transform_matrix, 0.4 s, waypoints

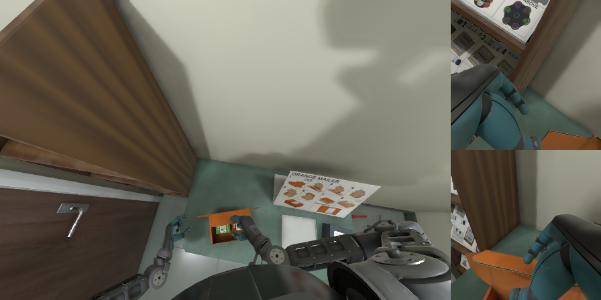R 134 -29 1074, 4 57 -82, 100 -6 1, 24, tips 15 20 124, 15 74 125, 7 44 74, -10 40 66. L 193 179 1008, 31 -81 -50, -93 -37 1, 21, tips 15 -22 124, 16 -72 125, 6 -44 75, -10 -40 66. Base. Head -12 69. Camera 215 -12 1809, 35 -8 -93, -21 -98 0
right matrix: 0.050 0.998 0.042 0.134 0.818 -0.065 0.571 -0.029 0.573 0.006 -0.820 1.074; gripper: 0.024; thumb: 0.015 0.020 0.124; index: 0.015 0.074 0.125; middle: 0.007 0.044 0.074; ring: -0.010 0.040 0.066
left matrix: 0.188 -0.931 0.314 0.193 -0.460 -0.366 -0.809 0.179 0.868 0.008 -0.497 1.008; gripper: 0.021; thumb: 0.015 -0.022 0.124; index: 0.016 -0.072 0.125; middle: 0.006 -0.044 0.075; ring: -0.010 -0.040 0.066
base: 0.000 0.000 0.000
head: -0.211 1.201

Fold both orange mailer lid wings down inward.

right matrix: 0.147 0.970 0.193 0.139 0.685 -0.240 0.688 -0.171 0.714 0.032 -0.700 1.057
left index: 0.015 -0.071 0.125; middle: 0.006 -0.043 0.074; ring: -0.010 -0.040 0.065
